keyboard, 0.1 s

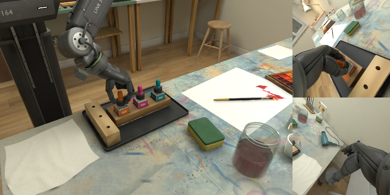R -299 94 315, 0 100 0, 63 0 -77, 81, tips 13 -10 103, 18 89 104, 3 90 105, -11 90 102, -24 88 86. L -78 358 501, 0 100 0, -97 0 -24, 22, tips 12 -21 105, 20 -55 106, 5 -55 107, -8 -34 55, -18 -33 50. Base. Camera 442, 0 57 82, 100 1 0

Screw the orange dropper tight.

L> r1 e7 x16 thumb 0 -8 -3 index 0 4 -1 middle 0 4 -1 ring 0 0 -2 little 0 0 -1
